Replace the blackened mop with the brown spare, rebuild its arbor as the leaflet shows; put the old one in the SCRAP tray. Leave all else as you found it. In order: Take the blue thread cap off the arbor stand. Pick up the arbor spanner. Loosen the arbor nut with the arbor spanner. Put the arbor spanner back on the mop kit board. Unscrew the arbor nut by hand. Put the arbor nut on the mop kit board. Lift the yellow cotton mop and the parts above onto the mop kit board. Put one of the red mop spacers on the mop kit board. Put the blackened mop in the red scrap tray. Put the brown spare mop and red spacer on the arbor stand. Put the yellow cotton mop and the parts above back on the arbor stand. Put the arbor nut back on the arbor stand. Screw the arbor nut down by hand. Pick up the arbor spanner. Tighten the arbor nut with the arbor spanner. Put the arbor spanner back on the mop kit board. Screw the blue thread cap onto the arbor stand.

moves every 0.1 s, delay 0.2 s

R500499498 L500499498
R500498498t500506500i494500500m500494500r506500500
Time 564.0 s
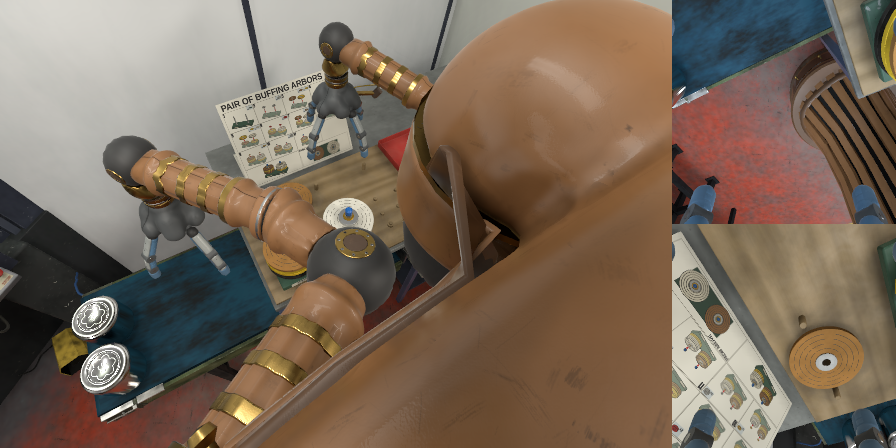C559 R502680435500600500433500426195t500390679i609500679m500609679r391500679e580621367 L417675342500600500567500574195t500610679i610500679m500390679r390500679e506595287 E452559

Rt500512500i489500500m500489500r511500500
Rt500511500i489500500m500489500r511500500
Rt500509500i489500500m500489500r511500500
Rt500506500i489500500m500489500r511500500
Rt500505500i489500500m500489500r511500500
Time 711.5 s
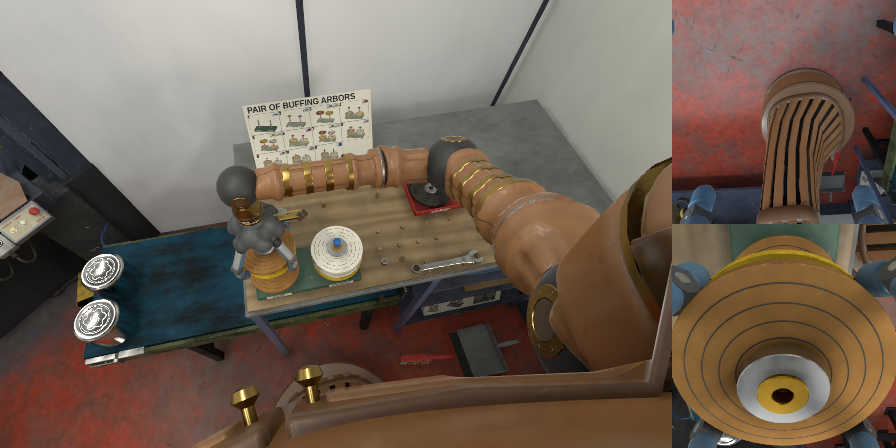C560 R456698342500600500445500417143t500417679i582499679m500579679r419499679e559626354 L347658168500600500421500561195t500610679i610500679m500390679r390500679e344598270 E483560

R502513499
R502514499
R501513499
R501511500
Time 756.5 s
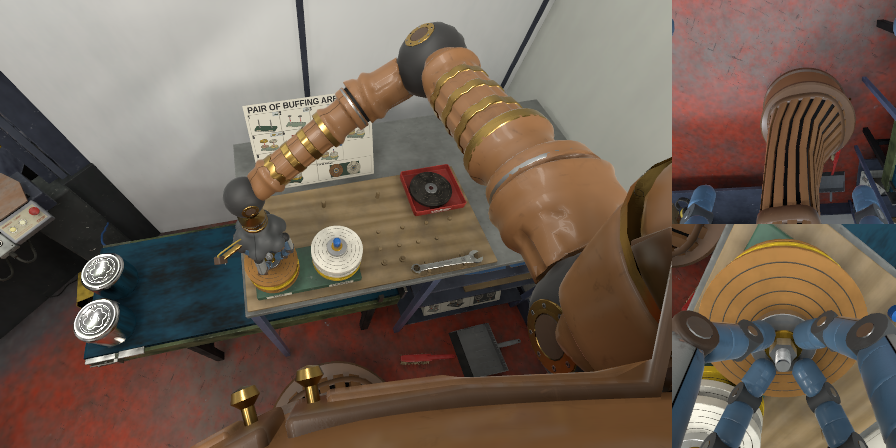C560 R456707343500600500481500598027t500477679i523500679m500523679r476500679e539580371 L347658168500600500421500561195t500610679i610500679m500390679r390500679e344598270 E483560

R501500500500453500500e489491499
R501500499500453500500
R502500500500454500500
R502500500500469500500i501500500
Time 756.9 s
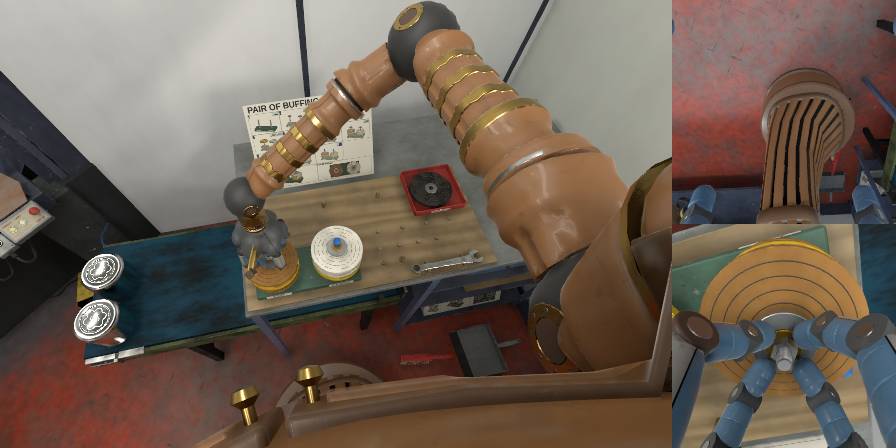C560 R456707343500600500426500567027t500477679i523500679m500523679r476500679e536575371 L347658168500600500421500561195t500610679i610500679m500390679r390500679e344598270 E483560

Rr500500499
hold
R501499499500500500500
Rr500500501
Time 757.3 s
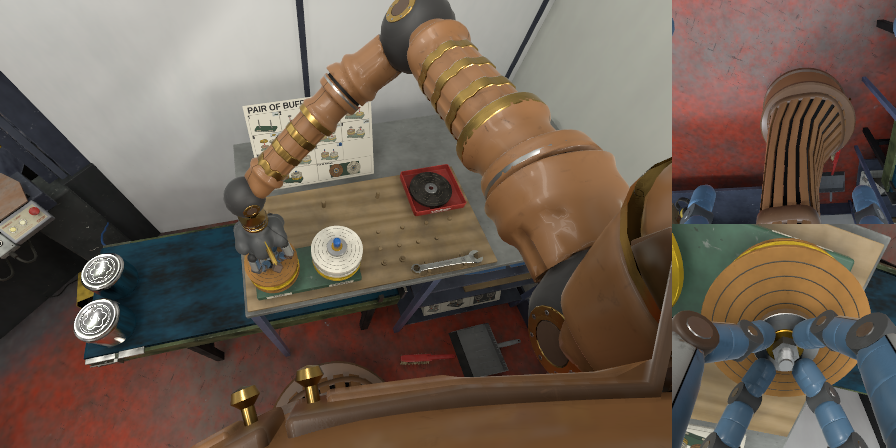C560 R456707343500600500404500528027t500477679i524500679m500523679r476500679e533572371 L347658168500600500421500561195t500610679i610500679m500390679r390500679e344599270 E483560

Rt500502500i498500500m500498500
R501500499500501500500t500505500i495500500m500495500r504500501
R502500499500503500500t500505500r505500500
R502500499500506500500t500505500i495500500m500495500r506500500
R502500500500511500500t500502499i496500498m500497498r504500498
R501500500500525500500t500505497i491500495m500492495r508500495
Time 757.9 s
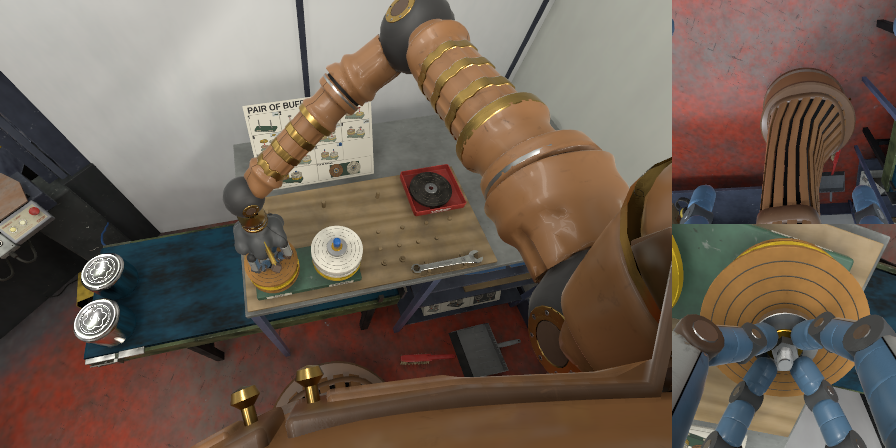C560 R456707343500600500404500529020t500480679i521500679m500520679r479500679e533572371 L347658168500600500421500561195t500610679i610500679m500390679r390500679e344599270 E483560

R501500500500540500500t500507495i487501492m499489493r511500493
R502500500500547500500r509500494
R502499500501549500500t500507495i487502493m499490494r510500494
R501499500501549500500e510519499
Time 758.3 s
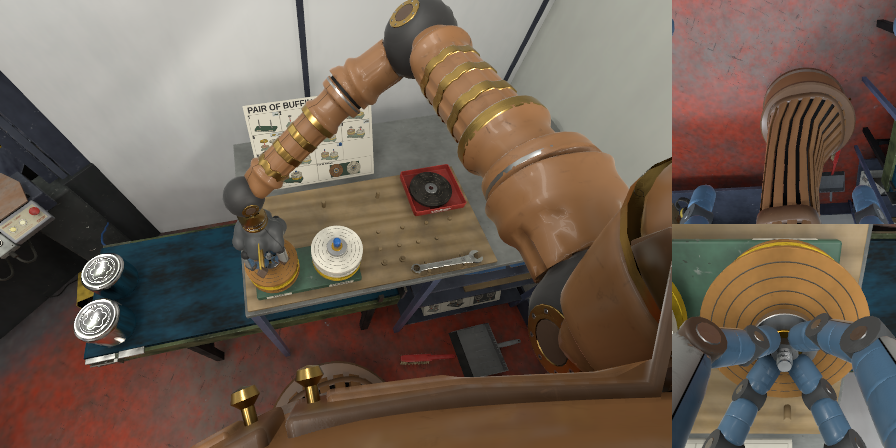C560 R456707343501600500422501562015t500482678i519499678m501517678r483500677e535575371 L347658168500600500421500561195t500610679i610500679m500390679r390500679e344599270 E483560

R501499500500548501500
R501499500500549501500t500508496
R501499500501549500500i488501493
R501499500501548500500
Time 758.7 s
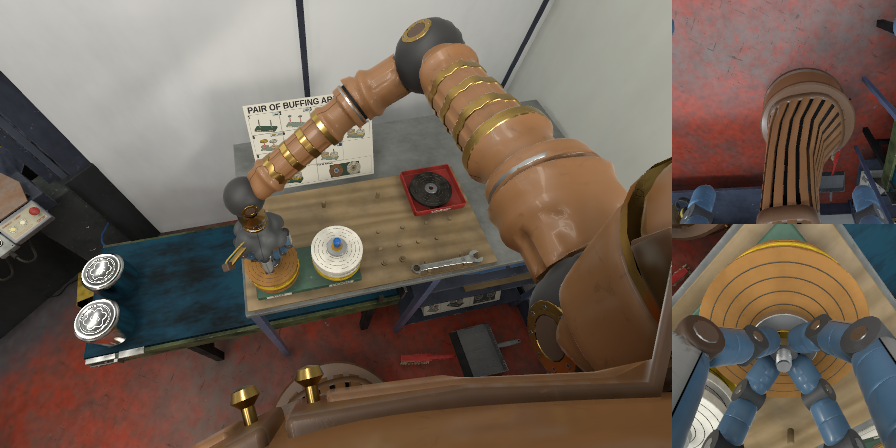C560 R456708343500600499485501599015t500482677i519499678m501517677r483499677e541582371 L347658168500600500421500561195t500610679i610500679m500390679r390500679e344598270 E483560

R501499500500548500500
R501499500500549500500
R501499501501549500500e510522495
R501498501501548500500i489499494
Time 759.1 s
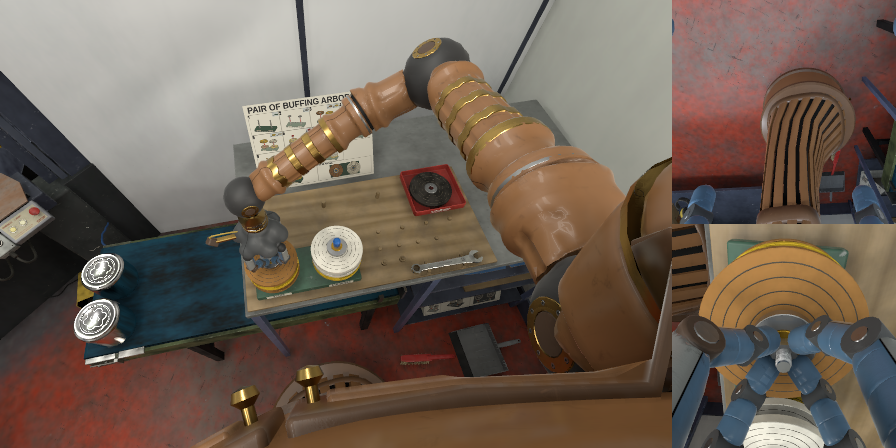C560 R456708342500600499556500583015t500482678i518500677m500517677r482499677e545590370 L347658168500600500421500561195t500610679i610500679m500390679r390500679e344599270 E483560

R501498501501548500500
R501499501501550500500
R501499501501551500500
R501498501501551500500
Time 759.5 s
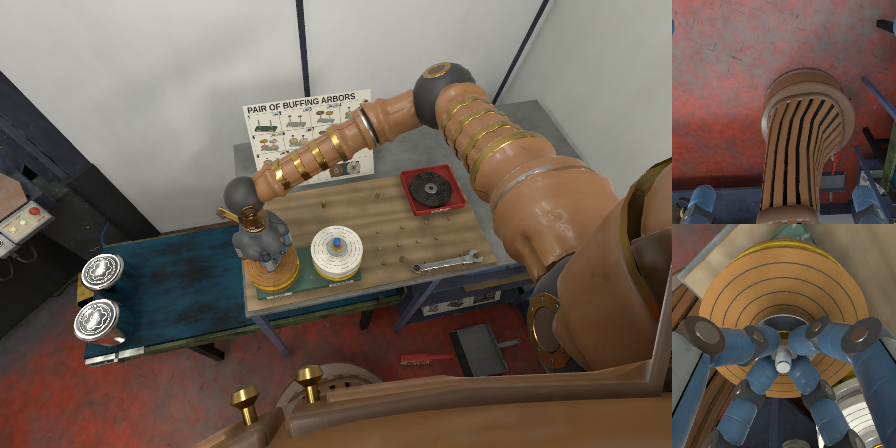C560 R456708342500600499598500522015t500482678i518500677m500517677r482499677e550599368 L347658168500600500421500561195t500610679i610500679m500390679r390500679e344599270 E483560

R502498501500550500500i490497495m499490495e509527489
R502499501500550500500
R502499501501551500500
R502499500501551499500
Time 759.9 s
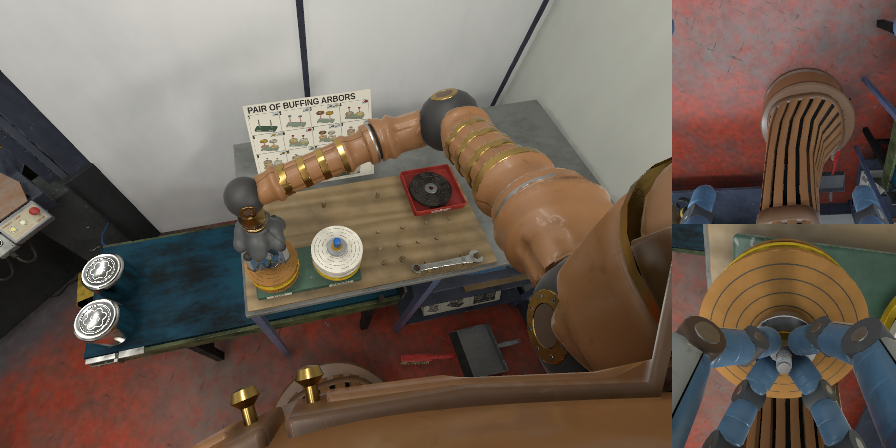C560 R456708342500600499585500447015t500483677i518500677m500517677r482500677e555610364 L347658168500600500421500561195t500610679i610500679m500390679r390500679e344598270 E483560

R502499500501551499500
R502499500501551500500i489500494m497488494r512498494
R502499500501552500500e504531479
R502499500500548500500i489502494m495487493r512496494
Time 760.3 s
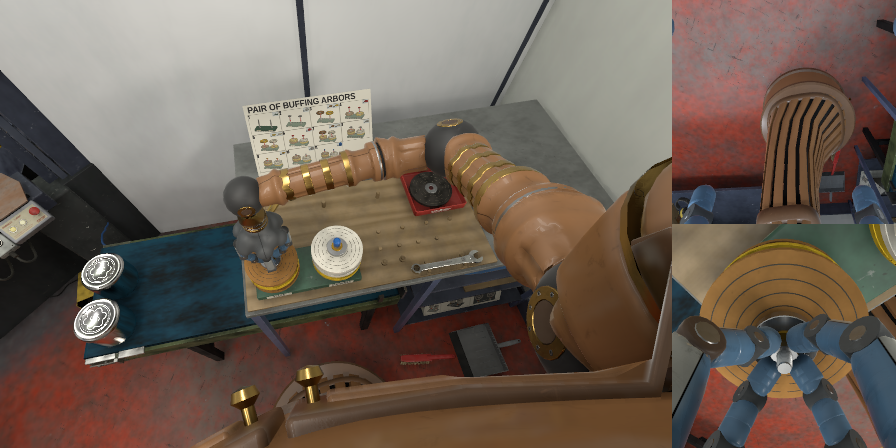C560 R456707343500600500523500403016t500483677i518498678m502518678r482502678e558621357 L347658168500600500421500561195t500610679i610500679m500390679r390500679e344598270 E483560

R501499500500528500500i492503495m493487492
R501500500501509500500i494504496m492486492r513494492
Ri495505498m491487493
hold
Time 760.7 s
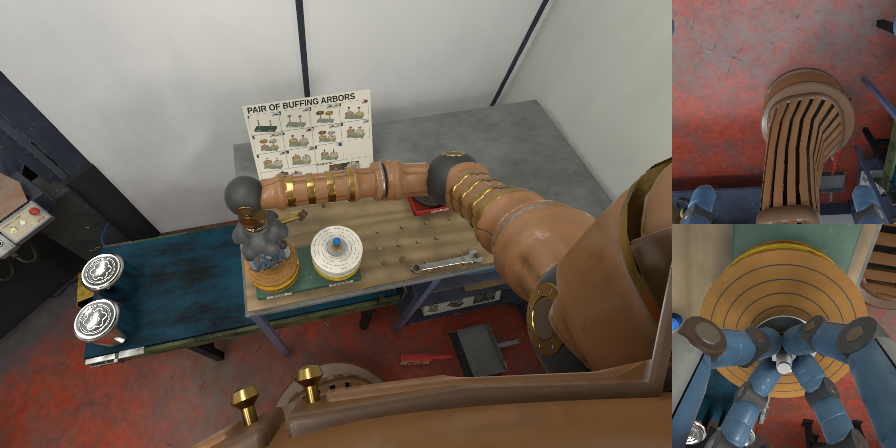C560 R456707343500600500459499409015t500484677i515497676m503518678r481503678e560633350 L347658168500600500421500561195t500610679i610500679m500390679r390500679e344599271 E483560

Rt500505497i496504498m498491495r510496494
R501500500500498500500t500501500i498501499m503497499r503499499
R501500500500492500500t500499500i500500499m504500500r499500500
R501500500500473500500t500498500i501500499m504501500r498500500
